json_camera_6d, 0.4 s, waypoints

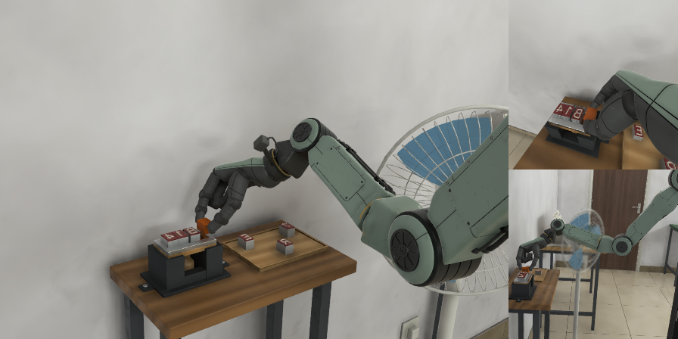R -91 99 1114, -52 86 -4, -57 -31 76, 14, tips 20 34 148, 20 79 150, 8 54 76, -14 51 67. Camera 563, 3 -95 -32
{"arm": {"position": [-0.091, 0.099, 1.114], "rotation": [-0.638, -0.414, -0.650, -0.573, -0.310, 0.759], "gripper": 0.014, "thumb": [0.020, 0.034, 0.148], "index": [0.020, 0.079, 0.150], "middle": [0.008, 0.054, 0.076], "ring": [-0.014, 0.051, 0.067]}}

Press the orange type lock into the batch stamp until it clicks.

{"arm": {"position": [-0.094, 0.101, 1.114], "rotation": [-0.627, -0.411, -0.662, -0.586, -0.311, 0.748], "gripper": 0.000, "thumb": [0.021, 0.047, 0.145], "index": [0.022, 0.065, 0.146], "middle": [0.008, 0.053, 0.076], "ring": [-0.014, 0.051, 0.068]}}
